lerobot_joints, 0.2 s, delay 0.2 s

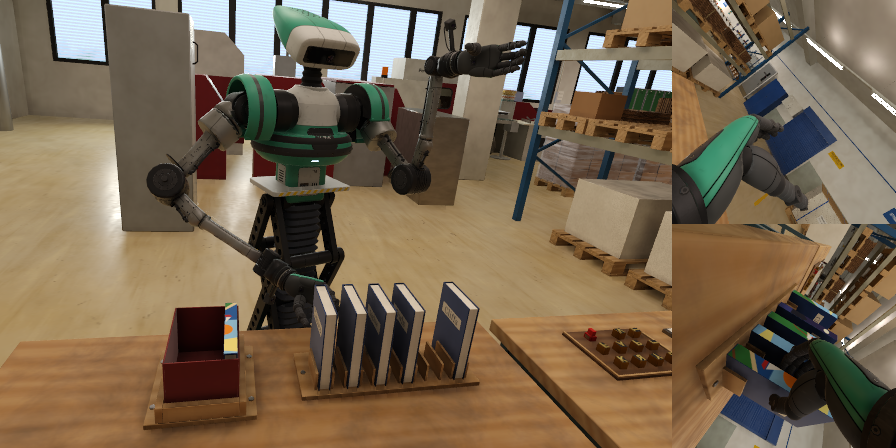R joints 6 53 -54 101 -74 -29 35, 465 -214 106, 92 -33 -23, 31 95 -9, 40, tips 15 19 124, 21 74 126, 4 74 125, -12 74 122, -27 76 109. L joints 50 1 1 128 6 -80 90, 504 178 747, 74 -66 12, -66 -75 -8, 96, tips 15 12 123, 21 -106 124, 4 -106 125, -13 -107 122, -28 -104 102. Torso joints 432. Base. Camera 1193 -705 662, -77 55 -33, 55 83 9
{"right_j1.pos": 5.7, "right_j2.pos": 52.6, "right_j3.pos": -53.9, "right_j4.pos": 101.4, "right_j5.pos": -74.2, "right_j6.pos": -28.5, "right_j7.pos": 35.5, "right_grip.pos": 41, "right_thumb_x.pos": 15.2, "right_thumb_y.pos": 19.3, "right_thumb_z.pos": 124.2, "right_index_x.pos": 20.9, "right_index_y.pos": 73.9, "right_index_z.pos": 125.5, "right_middle_x.pos": 4.4, "right_middle_y.pos": 73.8, "right_middle_z.pos": 125.0, "right_ring_x.pos": -12.4, "right_ring_y.pos": 74.5, "right_ring_z.pos": 122.1, "right_little_x.pos": -27.5, "right_little_y.pos": 76.3, "right_little_z.pos": 109.0, "left_j1.pos": 50.4, "left_j2.pos": 0.7, "left_j3.pos": 1.2, "left_j4.pos": 128.1, "left_j5.pos": 6.1, "left_j6.pos": -80.0, "left_j7.pos": 89.8, "left_grip.pos": 100, "left_thumb_x.pos": 15.1, "left_thumb_y.pos": 12.0, "left_thumb_z.pos": 123.1, "left_index_x.pos": 21.1, "left_index_y.pos": -105.6, "left_index_z.pos": 124.2, "left_middle_x.pos": 4.0, "left_middle_y.pos": -106.2, "left_middle_z.pos": 125.3, "left_ring_x.pos": -12.6, "left_ring_y.pos": -106.9, "left_ring_z.pos": 121.5, "left_little_x.pos": -28.1, "left_little_y.pos": -104.4, "left_little_z.pos": 102.2, "t1.pos": 432.3, "forward.pos": 0.0, "left.pos": 0.0, "turn_left.pos": 0.0}

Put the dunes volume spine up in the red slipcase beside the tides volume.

{"right_j1.pos": 6.2, "right_j2.pos": 52.3, "right_j3.pos": -53.8, "right_j4.pos": 101.0, "right_j5.pos": -74.0, "right_j6.pos": -28.0, "right_j7.pos": 35.5, "right_grip.pos": 8, "right_thumb_x.pos": 15.3, "right_thumb_y.pos": 35.9, "right_thumb_z.pos": 124.3, "right_index_x.pos": 21.0, "right_index_y.pos": 63.4, "right_index_z.pos": 125.3, "right_middle_x.pos": 4.4, "right_middle_y.pos": 57.1, "right_middle_z.pos": 125.2, "right_ring_x.pos": -12.5, "right_ring_y.pos": 60.6, "right_ring_z.pos": 121.2, "right_little_x.pos": -27.6, "right_little_y.pos": 63.6, "right_little_z.pos": 109.1, "left_j1.pos": 50.3, "left_j2.pos": 0.7, "left_j3.pos": 1.2, "left_j4.pos": 128.1, "left_j5.pos": 6.1, "left_j6.pos": -79.9, "left_j7.pos": 89.8, "left_grip.pos": 100, "left_thumb_x.pos": 15.1, "left_thumb_y.pos": 12.0, "left_thumb_z.pos": 123.1, "left_index_x.pos": 21.1, "left_index_y.pos": -105.6, "left_index_z.pos": 124.2, "left_middle_x.pos": 4.0, "left_middle_y.pos": -106.2, "left_middle_z.pos": 125.3, "left_ring_x.pos": -12.6, "left_ring_y.pos": -106.9, "left_ring_z.pos": 121.5, "left_little_x.pos": -28.1, "left_little_y.pos": -104.4, "left_little_z.pos": 102.2, "t1.pos": 432.3, "forward.pos": 0.0, "left.pos": -0.1, "turn_left.pos": 0.0}
